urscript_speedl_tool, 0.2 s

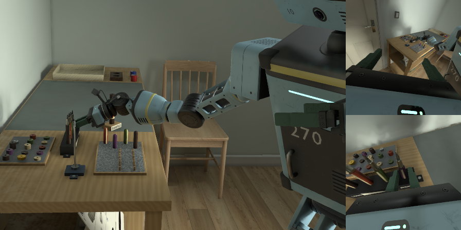R -354 536 1519, -89 44 -10, -11 -1 99, 25. L 225 194 674, -76 23 61, 64 5 77, 110. Base. Camera 587, 2 30 95, 100 -6 0

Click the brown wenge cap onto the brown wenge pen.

speedl(in_tool([0.000, 0.000, 0.000, 0.00, 0.00, 0.00]), a=5) # right
rq_move(198) # right
speedl(in_tool([0.000, 0.000, 0.000, 0.00, 0.00, 0.00]), a=5) # left
rq_move(0) # left
set_base([0.000, 0.000, 0.00])
